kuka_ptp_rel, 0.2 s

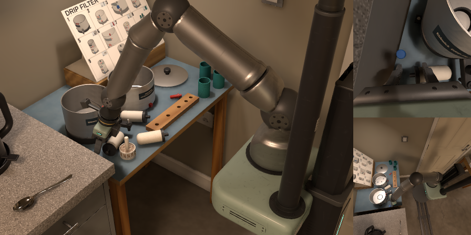R joints -15 49 1 105 4 9 -8, 592 160 831, 29 10 -95, 33 -94 0, 50. Torso joints 574. Base. Camera -284 891 1809, 48 -63 -61, -80 -60 -1

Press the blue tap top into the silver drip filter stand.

PTP_REL {A1 2.86, A2 -0.68, A3 3.20, A4 -0.63, A5 -2.58, A6 1.56, A7 -4.08}
